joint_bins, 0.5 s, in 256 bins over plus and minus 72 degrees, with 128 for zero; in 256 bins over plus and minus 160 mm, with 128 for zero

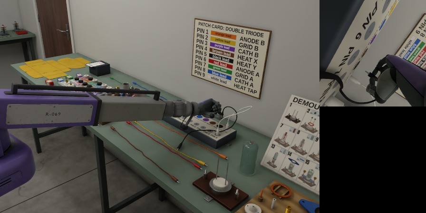R joints 14 74 278 -107 -20 26, 925 -324 99, 32 -93 -18, 94 33 -4, 0, tips 18 37 104, 19 59 104, 6 33 75, -8 30 68, -17 31 60. Torso joints 714. Base. Camera -177 -829 708, 70 56 -43, 63 -78 1

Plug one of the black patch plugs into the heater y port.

128 125 133 119 127 137 0 128 128 128 128 128 128 128 128 127 128 128 128 128 128 128 128 128 128 128
